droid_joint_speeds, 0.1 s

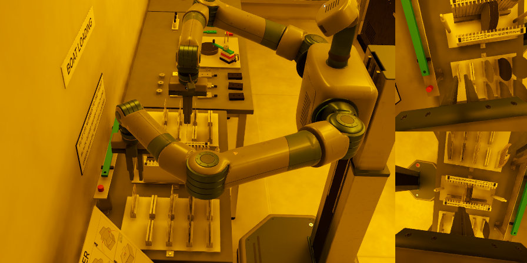R joints 104 23 -94 111 102 -87 -3, 524 -41 215, 1 0 -100, 100 0 1, 0. L joints 94 31 -94 85 93 -88 -36, 682 181 146, -1 0 -100, -100 0 1, 19. Torso joints 683. Base. Camera 476 1219 1191, 1 -77 -63, -100 -2 2

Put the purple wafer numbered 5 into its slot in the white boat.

[-0.15, -0.24, -0.11, -0.07, -0.22, 0.12, 0.17, 1.00, -0.08, 0.03, -0.02, -0.09, -0.06, 0.06, -0.11, 0.85, 0.000, 0.000, 0.000, 0.00]
